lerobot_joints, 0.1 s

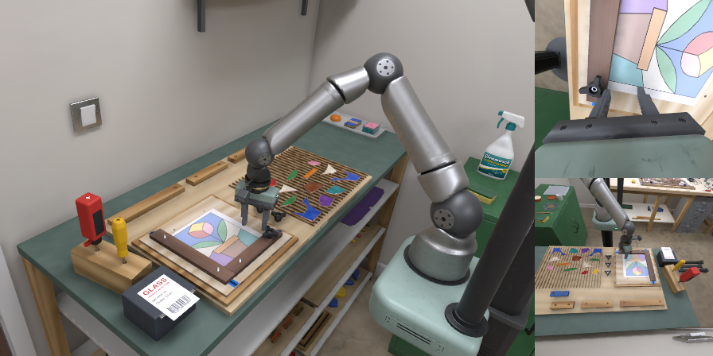R joints 17 43 52 108 -44 51 -51, 498 181 71, 0 0 -100, 95 31 -1, 48. Torso joints 588. Base. Camera -20 928 762, 47 -72 -51, -80 -59 8
{"j1.pos": 17.1, "j2.pos": 43.2, "j3.pos": 52.0, "j4.pos": 108.0, "j5.pos": -43.7, "j6.pos": 51.5, "j7.pos": -51.4, "grip.pos": 43, "t1.pos": 587.7, "forward.pos": 0.0, "left.pos": 0.0, "turn_left.pos": 0.0}

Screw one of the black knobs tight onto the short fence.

{"j1.pos": 20.8, "j2.pos": 41.0, "j3.pos": 53.3, "j4.pos": 113.0, "j5.pos": -44.2, "j6.pos": 49.0, "j7.pos": -54.6, "grip.pos": 43, "t1.pos": 587.8, "forward.pos": 0.0, "left.pos": -0.1, "turn_left.pos": 0.0}
